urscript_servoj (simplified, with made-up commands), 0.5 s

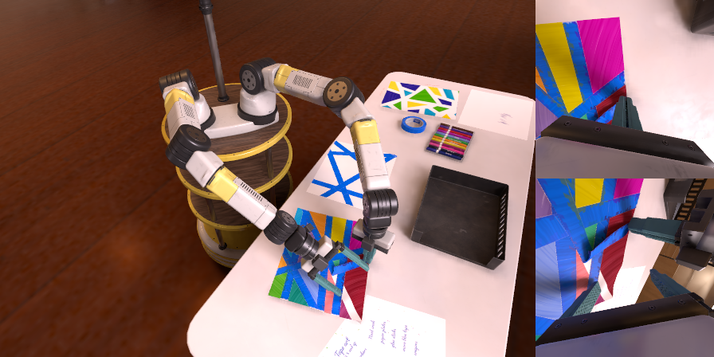R joints -1 84 39 61 -4 4 -1, 819 268 57, 48 68 -56, -16 69 70, 105. L joints 35 74 42 56 -58 64 -40, 747 360 19, 3 2 -100, 75 66 4, 1. Camera 1220 3 929, -71 9 -70, 19 98 -7
right: servoj([-0.0220, 1.4653, 0.6830, 1.0650, -0.0730, 0.0743, -0.0224])
right: rq_move(11)
left: servoj([0.6097, 1.2839, 0.7401, 0.9788, -1.0074, 1.1118, -0.6957])
left: rq_move(252)

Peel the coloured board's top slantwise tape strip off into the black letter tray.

right: servoj([-0.0076, 1.5078, 0.7120, 1.0456, -0.2623, 0.0773, -0.2417])
right: rq_move(0)
left: servoj([0.6117, 1.2813, 0.7397, 0.9842, -1.0084, 1.1097, -0.6936])
left: rq_move(254)
